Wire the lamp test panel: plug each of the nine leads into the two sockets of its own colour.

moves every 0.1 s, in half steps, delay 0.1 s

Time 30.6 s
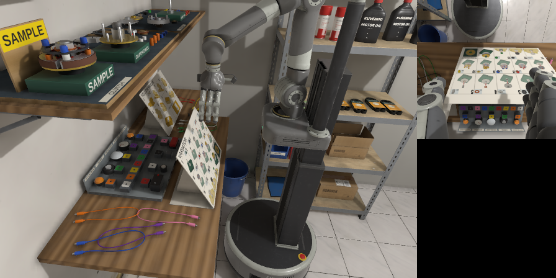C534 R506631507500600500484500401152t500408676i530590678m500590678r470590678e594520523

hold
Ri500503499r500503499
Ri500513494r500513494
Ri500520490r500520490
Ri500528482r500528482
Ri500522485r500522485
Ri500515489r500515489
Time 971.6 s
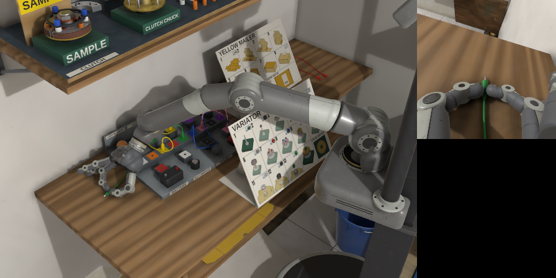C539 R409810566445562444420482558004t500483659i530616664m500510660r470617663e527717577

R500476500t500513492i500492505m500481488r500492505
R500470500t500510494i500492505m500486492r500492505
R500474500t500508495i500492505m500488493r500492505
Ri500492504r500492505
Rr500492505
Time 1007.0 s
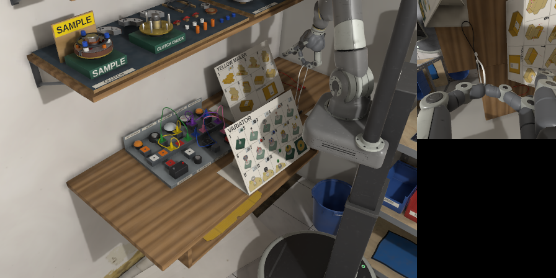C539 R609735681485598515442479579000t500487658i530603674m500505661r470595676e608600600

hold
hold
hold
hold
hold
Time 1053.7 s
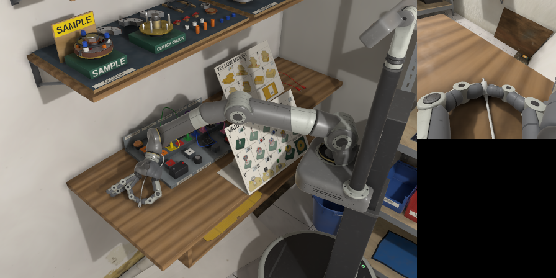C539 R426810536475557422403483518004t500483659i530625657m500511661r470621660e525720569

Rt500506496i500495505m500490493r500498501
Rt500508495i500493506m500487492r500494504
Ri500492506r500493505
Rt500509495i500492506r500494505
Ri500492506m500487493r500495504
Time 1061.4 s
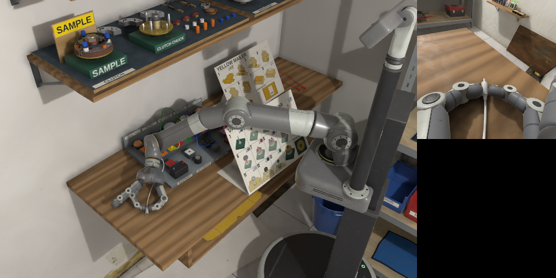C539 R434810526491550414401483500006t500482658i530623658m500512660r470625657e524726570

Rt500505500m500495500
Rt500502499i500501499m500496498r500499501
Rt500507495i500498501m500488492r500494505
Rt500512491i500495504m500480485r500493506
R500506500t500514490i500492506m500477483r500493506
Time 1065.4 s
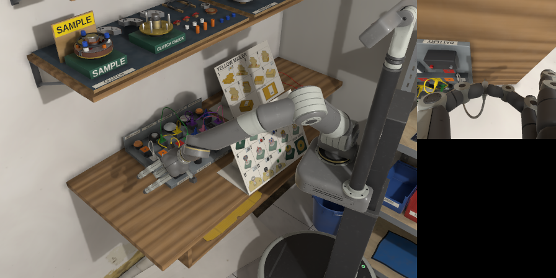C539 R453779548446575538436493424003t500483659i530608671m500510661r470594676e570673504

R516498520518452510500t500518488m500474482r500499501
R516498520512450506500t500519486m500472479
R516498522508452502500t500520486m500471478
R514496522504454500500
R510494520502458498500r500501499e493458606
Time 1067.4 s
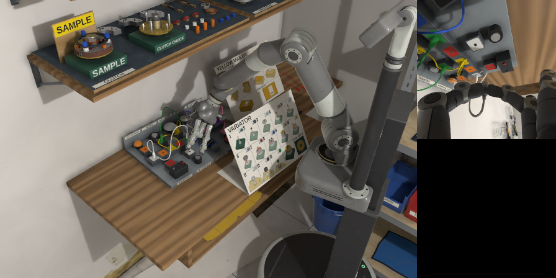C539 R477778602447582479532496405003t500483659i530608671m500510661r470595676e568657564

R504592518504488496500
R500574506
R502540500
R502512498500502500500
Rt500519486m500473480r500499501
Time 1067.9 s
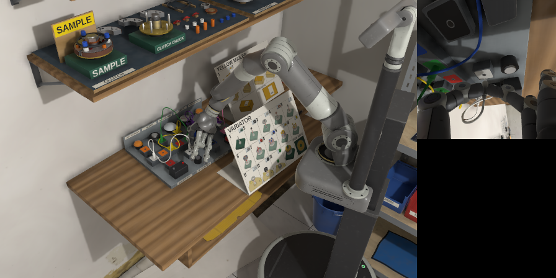C539 R477794605450583477537496407003t500483659i530608671m500510661r470595676e557666568

Rt500516489i500498501m500477485r500496502
Rt500513491i500497502m500482489r500493503
Rt500511493i500498501m500486492r500496501
Rr500501500
R498500502502496502500i500501499
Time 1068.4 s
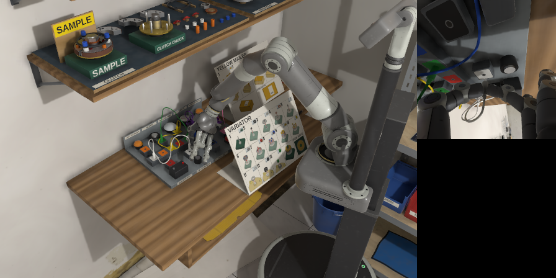C539 R477794604450583477536496407003t500483659i530605672m500510661r470589678e557666568

R496502504506488502500
R498506504506488502500m500485491r500502499
R500508502504494502500t500511492i500506496m500484490
R500506500
R500504500t500510493m500485491
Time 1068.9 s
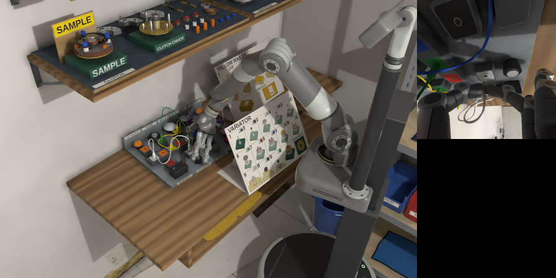C539 R477795605450583477543501410003t500483659i530602674m500510661r470594677e556667569

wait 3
R502500500
R502502500
R502506500
R502508500
hold
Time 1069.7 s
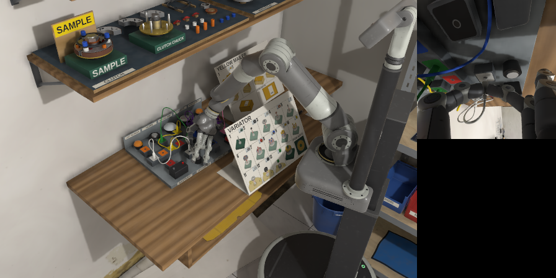C539 R477796605450583477542501409003t500483659i530603674m500510661r470594677e556667569

R500502500
hold
Rt500511492m500484490
Rt500515490m500479486r500501499
R500502502500500498500t500520486i500506496m500471479r500502499
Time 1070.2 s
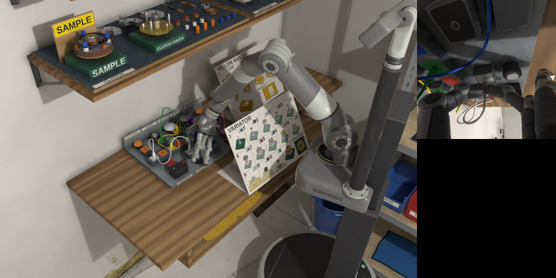C539 R477797605450583477542501409004t500483659i530603674m500510661r470594677e556667569

R498502502502500496500t500518487i500505497m500474481r500501500
R498504502t500520486m500471478
R500506500t500522483m500468474
R500508500t500524481m500465471r500499500
R500510500t500525480m500464469
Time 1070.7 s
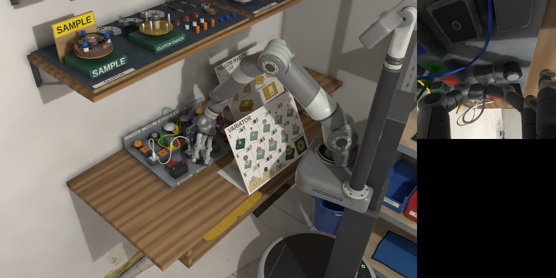C539 R477797605451584478542501409003t500483659i530607671m500510661r470595676e555668569

R500512500
R500512500
R500514500
R500516500
R498518500
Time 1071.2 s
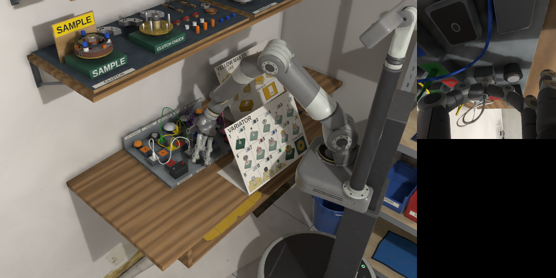C539 R477798605451584478542501409003t500484659i530608671m500510661r470594676e555668569

R500514500
R500514500
hold
hold
R500518500
R500522500
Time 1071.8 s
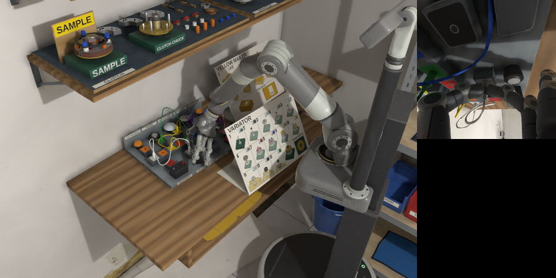C539 R477799605450584478543501409004t500484659i530608671m500511661r470594676e554669569

R500526500
R500528500
hold
R502528500t500524482m500463469
hold
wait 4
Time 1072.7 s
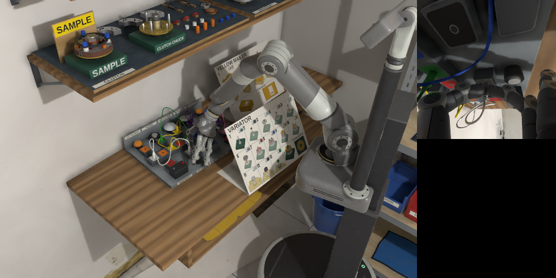C539 R477799605450584478542502409004t500484658i530608671m500511660r470594676e554669569

R502520500t500513492m500478487
R500514500t500501500m500499500
R500512500t500498500m500501500
R502510500t500497500m500503500
R504498502t500495500m500504500
R510488504t500492500i500505497m500508500r500509496
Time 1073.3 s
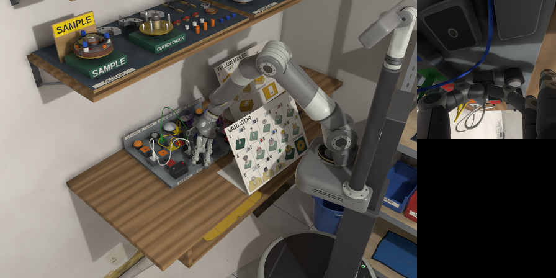C539 R477801605451584478542501409005t500483658i530608671m500512661r470594676e554669569

R514476508506500496500t500496500i500511492r500519490
R516466508512500492500t500499500r500520489
R510458504524500488500i500507495r500517489
R502458504536500482500i500505495r500512490e526472436
R496470502528500486500i500505495r500509492e518482454
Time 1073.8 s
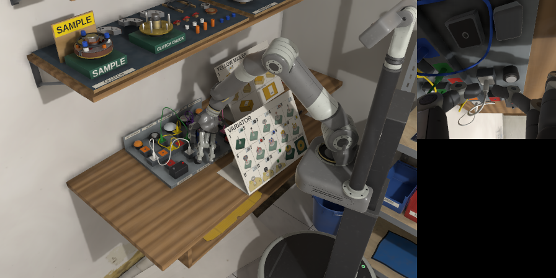C539 R481793607457590490543510410018t500478658i530617664m500519661r470616664e560662560

R496486502i500507494r500507494
R498498502i500506495
hold
Ri500501499
hold
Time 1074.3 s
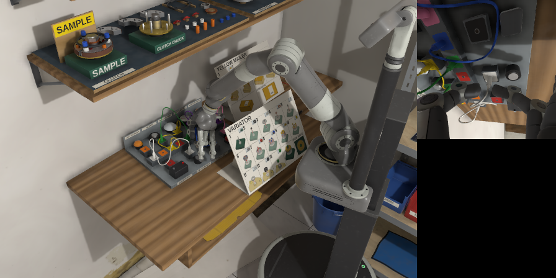C539 R480790608461592498543516411018t500478658i530624658m500520661r470625657e561662557

R500490500494500500500t500494500m500506500
R498462496482498500500
R496432496472502502500
R490410500474512510500
R480402494482520518500
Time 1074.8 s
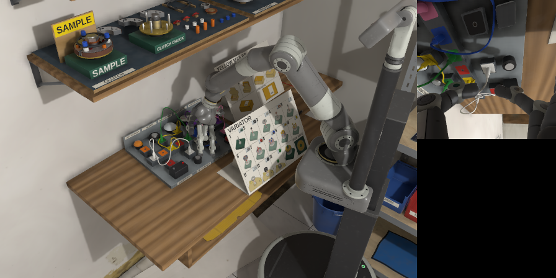C539 R479782607460591487543506410028t500474658i530624657m500525661r470625657e564660561

R476404478490526522500
R476412468494530524500
R482426470494530524500
R486440484494532522500
R488456506496534518500
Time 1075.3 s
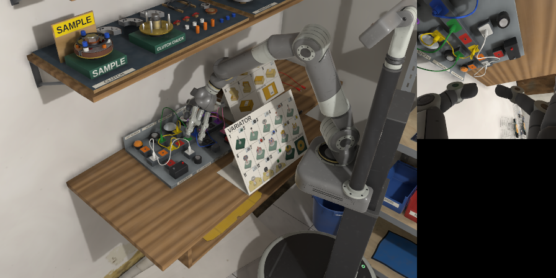C539 R473756601440579490518502402029t500473658i530624657m500525661r470625657e582649558

R488468526500536516500
R486478546500536516500
R488484560502536514500
R492484564502538514500
R500484562502538512500
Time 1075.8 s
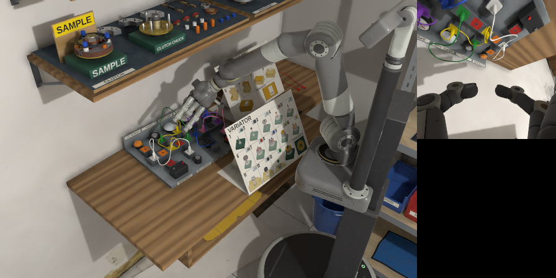C539 R469747613428568515480500402029t500473658i530624657m500525661r470625657e589647558

R510488564502538510500
R518494564502538508500
R528502560500540504500
R536508552498540500500
R544516546496540496500
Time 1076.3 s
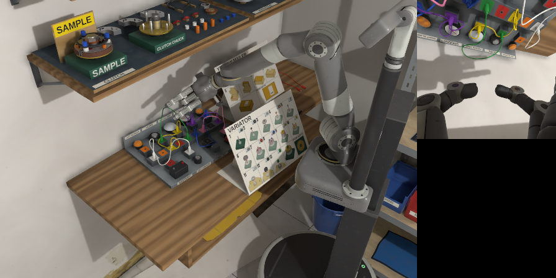C539 R474746630434563541445498416029t500473658i530624657m500525661r470625657e588647555

R552522542492538492500
R560530532488536490500
R564538518486534486500
R564544506482532484500
R566544506480530486500
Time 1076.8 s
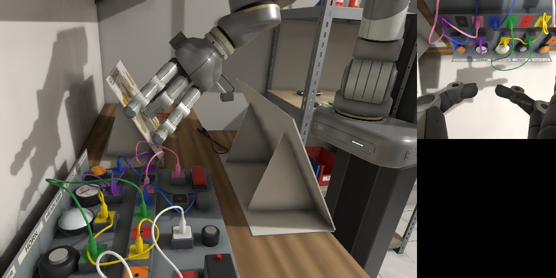C522 R476540386432573495505497400029t500473658i530624657m500525661r470625657e595433424

R527542569498530475500
R521536577498532475500
R512530586494534477500
R506526595493534478500
R505522603492534481500
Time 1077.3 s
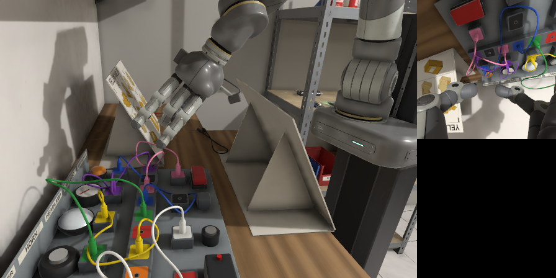C522 R482551408451587510473496404029t500473658i530624657m500525661r470625657e590433428

R503518607490534485500
R504516609490534485500
R507516609490534485500
R510516607488532486500
R517514607488530486500
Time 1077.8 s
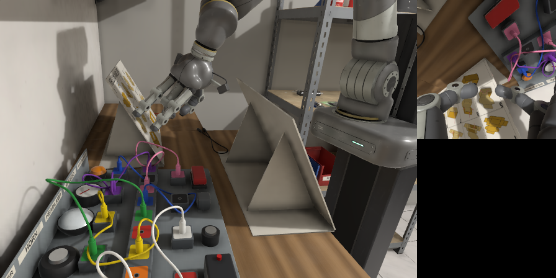C522 R483556435467593514445494416029t500473658i530624657m500525661r470625657e586434433

R524514607487528485500
R531518602485526481500
R539524597483522478500
R542526587477518477500
R542528576473514477500
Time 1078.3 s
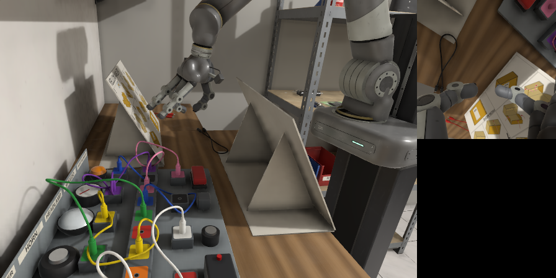C522 R491561463486599507425494434029t500473658i530624657m500525661r470625657e579436442

R535528566468510478500
R531530556466506482500
R527528550465502485500
R524526542466500489500
R517520532471500493500
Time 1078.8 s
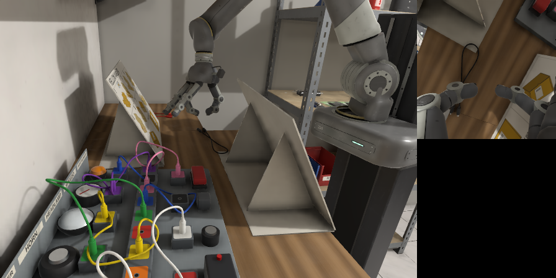C522 R500569480505597477419491443029t500473658i530624657m500525661r470625657e566443457

R510510515
R504502502497500499500
hold
hold
R504510495499502498500t500502499m500498499
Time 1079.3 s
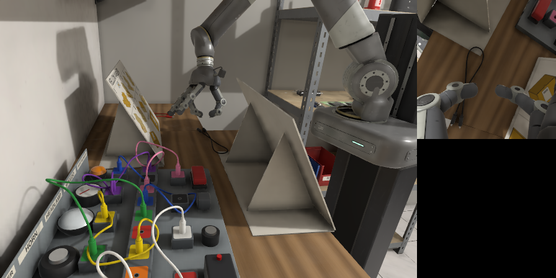C522 R503571484508593465418486444029t500473658i530624657m500525661r470625657e562447464

R510520483498504497500t500505498i500497502m500494497r500497502
R518532473497506495500t500503499i500500501m500497498r500499500
R523540470496508493500t500505498i500496504m500493497r500496504
R525544469496508493500t500507497i500494505m500489495r500493505
R523542470496508493500t500507497i500492506
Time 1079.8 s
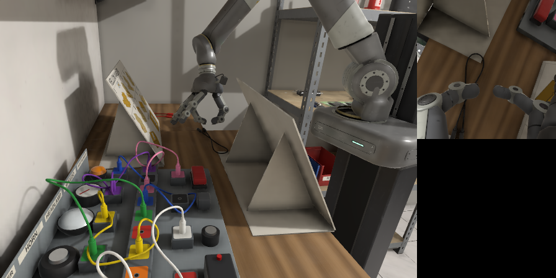C522 R507578479510592462415488448022t500476657i530623658m500521658r470623658e560448464

R518534473497508495500t500497502i500504497m500505503r500503497
R514526481498506497500t500495503r500507495
R508514490
Rr500505496
Ri500502498r500504496
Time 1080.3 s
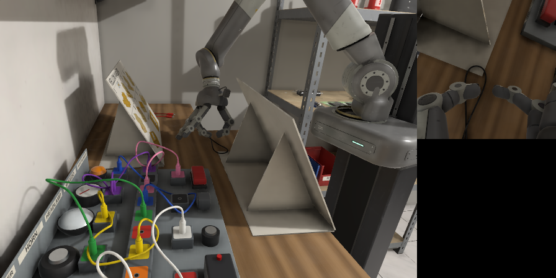C522 R511586473512590459412490454021t500477658i530623658m500521659r470620661e557450464

hold
R502504499r500502498
R503522491
R505540482498500501500
R505548479498498501500
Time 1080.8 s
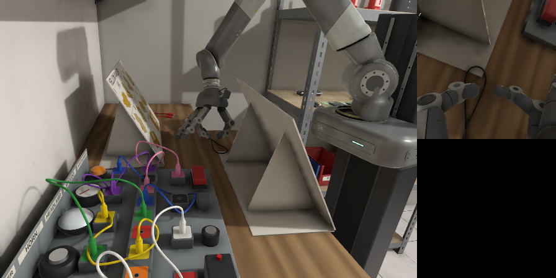C522 R511588472512590459412490454024t500475658i530623659m500522660r470624657e556451464

R505546479e474522498
R503532486
R502516492500500500500
R501510494
hold
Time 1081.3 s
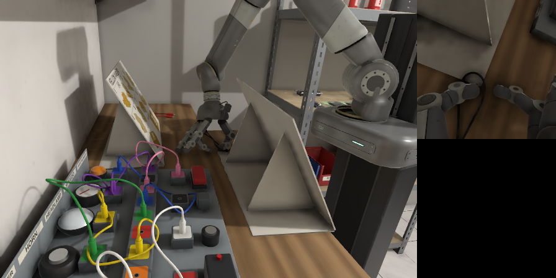C522 R513598468512590458412490453023t500476656i530623659m500522660r470625657e551455464

R499508496
Rt500498503
hold
Rt500502502i500502498m500496500
Rt500503502m500495500
hold
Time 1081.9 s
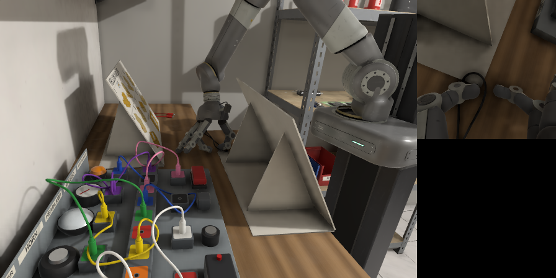C522 R513598468512590459412490453022t500476656i530623659m500522660r470625657e551455463

Rt500503502m500495500
Rm500495500
Rm500495500
Rt500497501m500495500
Rm500495500
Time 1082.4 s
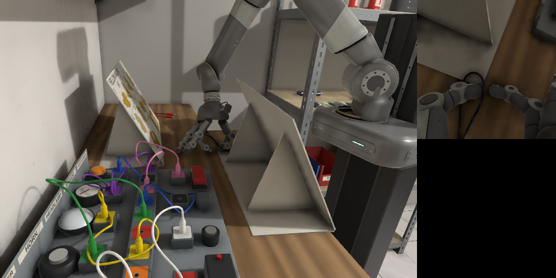C522 R513598468512590459412490453012t500479656i530622659m500514660r470625657e551455463

Rm500495500
Rt500498502m500495500
Rm500495500
Rm500495500
Rm500495500
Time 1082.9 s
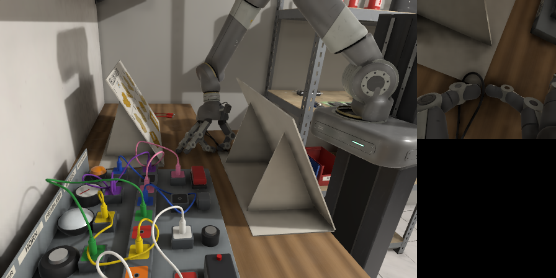C522 R513598468512590458412490453006t500478655i530622659m500507660r470625657e551455463

Rt500502502i500502498m500498499r500499501
Rt500505501i500499501m500496497r500494505
Rt500507500i500494505m500494496r500493506
Ri500492507r500492506
R499500498i500491507m500495498r500492506
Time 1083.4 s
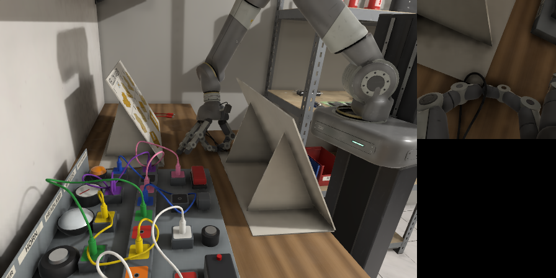C522 R513598468512590458412490453000t500482655i530619662m500501658r470620661e551455464

R499494498t500504500i500492506m500495498r500492506
R499486498i500495504r500492506
R500480500t500505499i500497502m500494497r500492505
R501474502r500492505
R500472500r500492505
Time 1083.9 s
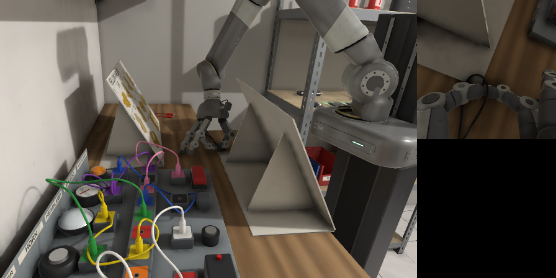C522 R513595468512590458413489453000t500483657i530609670m500502659r470609668e554453463

R500482500i500499501r500492505
Rm500493496r500492505
Rr500492504
R500500500
Ri500501499
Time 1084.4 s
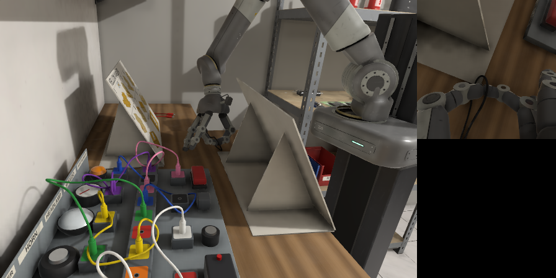C522 R513591468512590458412489453000t500484657i530607671m500502659r470599675e555451463

Rr500498501
R496488505502500503500t500506497m500490494
R490474514503500505500t500507497
R485462525506502508500r500499500
R481458532506504513500m500490494
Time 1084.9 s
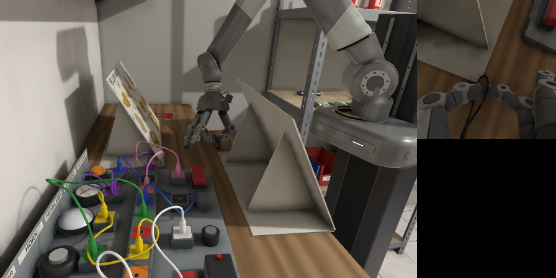C522 R511587470509591459413488453000t500484657i530603673m500502659r470595676e559448462

R481458537507506514500
R482460541507510514500
R482462544507512517500
R483464546507512517500
R484468545507510517500
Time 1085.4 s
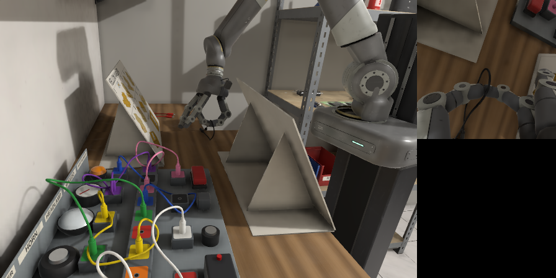C522 R505576481492594466412478459000t500484657i530603674m500502659r470594676e568442463

R485472539506510515500t500504498m500493496
R490480524505506511500t500502500m500496498
R497492509i500506496r500502499
Rt500503499m500495497
Rr500502499
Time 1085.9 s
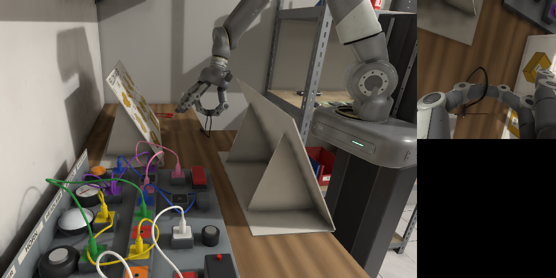C522 R502571488481593470412470463000t500484658i530603673m500502660r470595676e572440463

Rr500502499
hold
R500498500i500505497
R500488500e499490498
R500476500e497476499
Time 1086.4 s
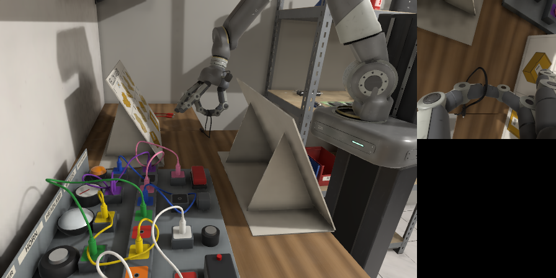C522 R502571488481594470412471463000t500484658i530606672m500502660r470597675e572439463

R500468500e497466499
R500462500e500462500
R500452500e504458499
R500448500e506456498
R502456499e502458499
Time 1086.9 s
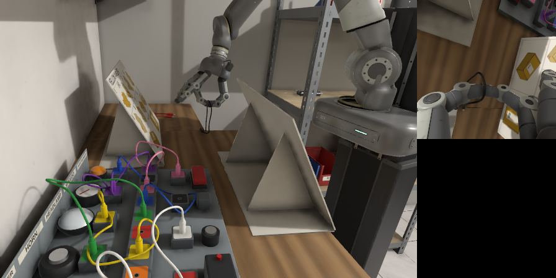C522 R502561488481594470412471463000t500484658i530609670m500502660r470597675e573431463

R500462500e497460499
R500462500e498460501
R500460500e500460500
R500458500e500460500
R500460500e500460500
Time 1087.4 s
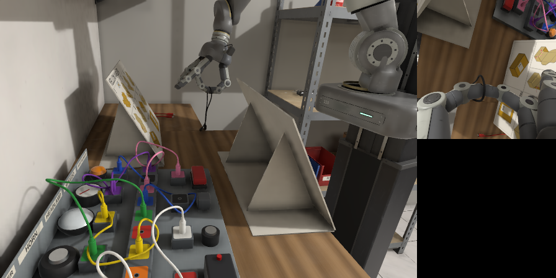C522 R502549488481594470412471463000t500484658i530609670m500502660r470597675e573419462

R500460500e500460500
R500462500e498462501
R500460500e500460500
R500460500e500460500
R500460500e500460500
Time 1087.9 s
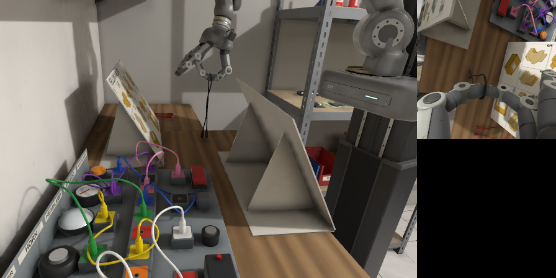C522 R502538488481594470412471463000t500484658i530609670m500502660r470597675e573408462

R500462500e500460500
R500460500e500460500
R502460499e500460500
R500460500e500460500
R500462500e498460501
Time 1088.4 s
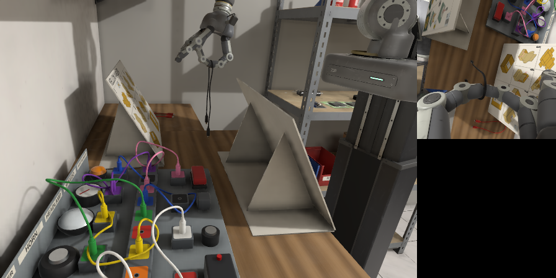C522 R502525488481594470412471463000t500484658i530609670m500502660r470597675e573394462

R500464500e496462501
R500470500t500504498m500494496r500500501e494464502
R500480500t500503499m500495497e495474503
hold
Rr500499500
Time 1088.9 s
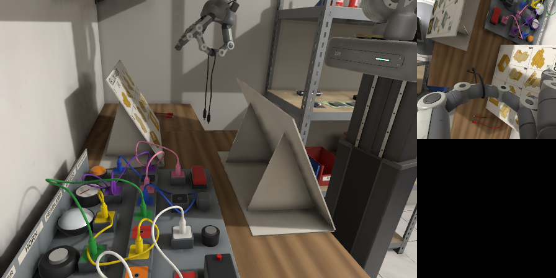C522 R502518488481594470412471463000t500484657i530609670m500502660r470598675e572387463

Rr500501499
Rr500501499
hold
hold
hold
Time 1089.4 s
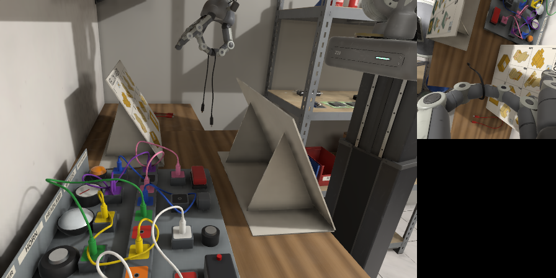C522 R502518488481594470412471463000t500484658i530609670m500503660r470598675e572387463

hold
hold
hold
hold
hold
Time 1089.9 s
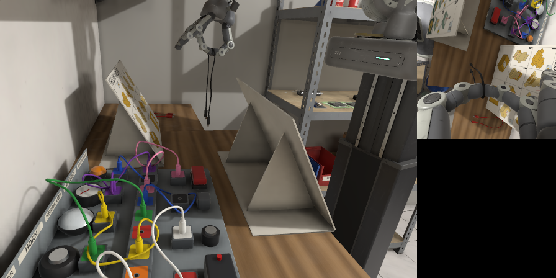C522 R502518488481594470412471463000t500484658i530609670m500503660r470598675e572387463

hold
hold
hold
hold
hold
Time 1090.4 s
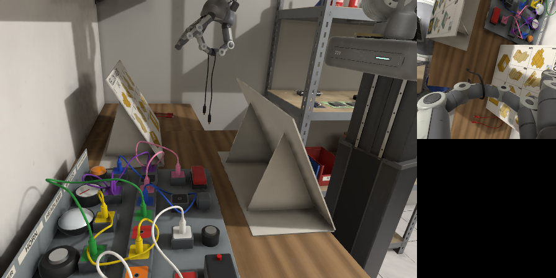C522 R502518488481594470412471463000t500484658i530609670m500503660r470598675e572387463

hold
hold
hold
hold
hold
